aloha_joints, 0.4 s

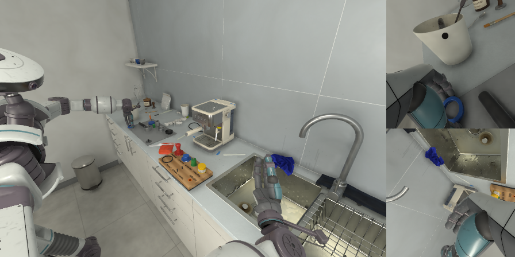R joints 115 91 -112 89 25 54 -117, 681 -590 325, 52 48 70, 47 53 -71, 36, tips 21 30 153, 34 86 155, 9 86 155. L joints 88 74 -78 86 51 -86 106, 666 707 23, 1 -6 -100, -1 -100 6, 61, tips 22 -18 153, 34 -99 155, 9 -99 155. Torso joints 490. Base. Camera 217 -811 696, 55 71 -45, 77 -63 -5
[1.530, 1.285, -1.365, 1.500, 0.891, -1.505, 1.856, 0.51, 0.022, -0.018, 0.153, 0.034, -0.099, 0.155, 0.009, -0.099, 0.155, 1.999, 1.590, -1.947, 1.550, 0.444, 0.942, -2.048, 0.30, 0.021, 0.030, 0.153, 0.034, 0.086, 0.155, 0.009, 0.086, 0.155, 0.490, 0.000, 0.000, 0.000]

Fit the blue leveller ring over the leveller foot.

[1.529, 1.283, -1.367, 1.502, 0.888, -1.505, 1.859, 0.50, 0.021, -0.019, 0.153, 0.034, -0.097, 0.155, 0.009, -0.097, 0.155, 2.000, 1.590, -1.946, 1.551, 0.443, 0.941, -2.047, 0.30, 0.021, 0.030, 0.153, 0.034, 0.086, 0.155, 0.009, 0.086, 0.155, 0.489, 0.000, 0.000, 0.000]
